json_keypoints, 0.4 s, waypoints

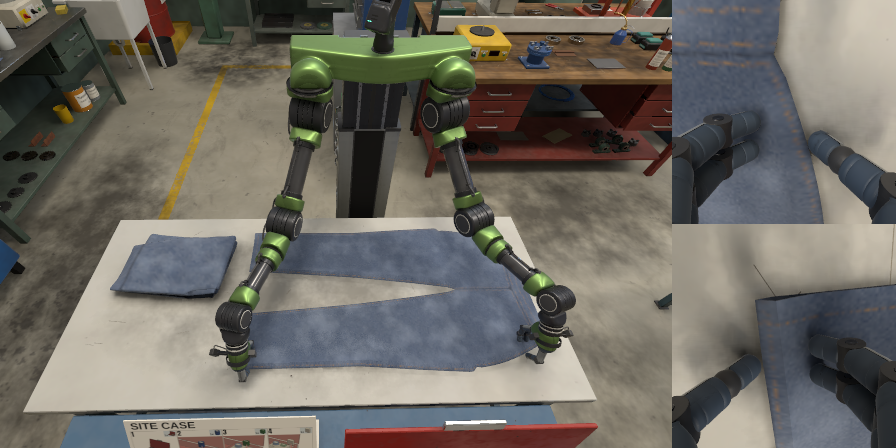R 722 -427 19, -10 0 -99, -99 0 10, 34, tips 0 -25 145, 12 26 146, -12 26 146. L 690 471 19, -10 0 -99, 99 0 -10, 34, tips 0 26 145, 12 -25 147, -12 -25 147. Base. Camera 1082 -175 1114, -65 3 -76, 3 100 1
{"right": {"points": [734.2, -427.0, 138.5, 748.7, -426.7, 16.3, 695.0, -426.9, 21.9], "thumb": [0.0, -25.4, 145.2], "index": [11.5, 25.7, 146.3], "middle": [-11.5, 25.7, 146.3]}, "left": {"points": [702.6, 471.2, 138.5, 717.3, 471.2, 16.4, 663.3, 471.1, 21.9], "thumb": [0.0, 26.3, 145.1], "index": [11.5, -25.0, 146.5], "middle": [-11.5, -25.0, 146.5]}, "base": [0.0, 0.0, 0.000]}

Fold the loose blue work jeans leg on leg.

{"right": {"points": [718.0, -426.6, 133.0, 733.1, -426.1, 12.0, 690.0, -426.3, 14.3], "thumb": [0.0, -19.9, 145.0], "index": [11.5, 19.6, 146.3], "middle": [-11.5, 19.6, 146.2]}, "left": {"points": [686.1, 471.5, 133.4, 700.6, 471.3, 12.4, 659.2, 471.3, 14.6], "thumb": [0.0, 20.6, 145.3], "index": [11.5, -17.6, 146.5], "middle": [-11.5, -17.6, 146.5]}, "base": [0.1, -0.1, 0.000]}
